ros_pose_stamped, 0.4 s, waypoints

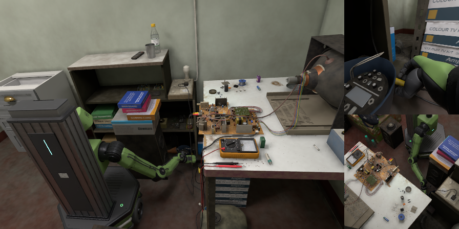R 514 -580 57, 54 4 -84, 15 -99 5, 29, tips 15 25 124, 24 68 125, 6 68 125, -10 40 66. Camera -804 -710 1380, 83 16 -53, 12 -99 -10
pose: {position: {x: 0.5139, y: -0.5804, z: 0.0567}, orientation: {x: 0.957, y: 0.077, z: 0.281, w: 0.004}}
gripper: {position: 0.0285}
thumb: {thumb_x: 0.0151, thumb_y: 0.0245, thumb_z: 0.1242}
index: {index_x: 0.0238, index_y: 0.0681, index_z: 0.1251}
middle: {middle_x: 0.0065, middle_y: 0.0680, middle_z: 0.1252}
ring: {ring_x: -0.0099, ring_y: 0.0398, ring_z: 0.0656}

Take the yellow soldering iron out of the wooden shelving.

pose: {position: {x: 0.5167, y: -0.5802, z: 0.0576}, orientation: {x: 0.954, y: 0.076, z: 0.290, w: 0.002}}
gripper: {position: 0.0282}
thumb: {thumb_x: 0.0154, thumb_y: 0.0248, thumb_z: 0.1239}
index: {index_x: 0.0238, index_y: 0.0671, index_z: 0.1251}
middle: {middle_x: 0.0065, middle_y: 0.0683, middle_z: 0.1248}
ring: {ring_x: -0.0099, ring_y: 0.0408, ring_z: 0.0656}
